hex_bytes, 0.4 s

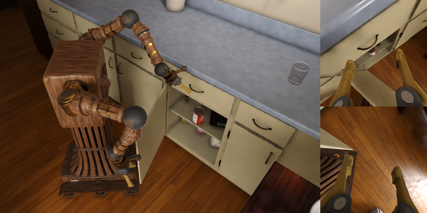R -142 1213 692, 31 95 -1, -1 0 -100, 100. L 142 941 1104, 62 73 28, 41 0 -91, 100. Camera 1787, 0 71 70, 100 -1 0

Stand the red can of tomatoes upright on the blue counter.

7698009D28008008000006B0800963800800800000
